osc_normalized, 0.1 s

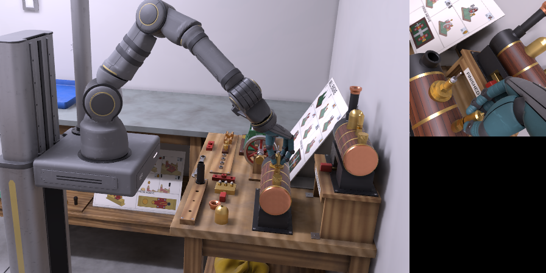R 541 -33 169, 2 2 -100, 90 44 3, 6, tips 12 29 104, 20 48 105, 5 48 105. Base. Camera 505 -1173 636, -13 93 -34, 99 15 4

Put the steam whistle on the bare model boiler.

[-0.004, 0.001, -0.008, 0.002, 0.000, -0.280, 1.00, 0.000, 0.000, 0.000, 0.000, 0.000, 0.000, 0.000, 0.000, 0.000, 0.000, 0.000, 0.000]
